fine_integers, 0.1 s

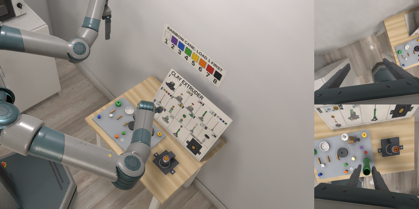R 596 -293 124, -1 0 -100, -7 -100 0, 40. L 675 308 310, 0 0 -100, 0 -100 0, 128. Base. Camera 146 -857 1434, 39 44 -81, 85 -51 13
59638,-29334,12385,31359,-1173,-90,4024,67550,30764,31009,-31400,0,34,12800,0,0,0

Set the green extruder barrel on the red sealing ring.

59623,-29319,11615,31360,-1163,-42,4024,67522,30773,31028,-31410,0,17,12800,1,-1,-1
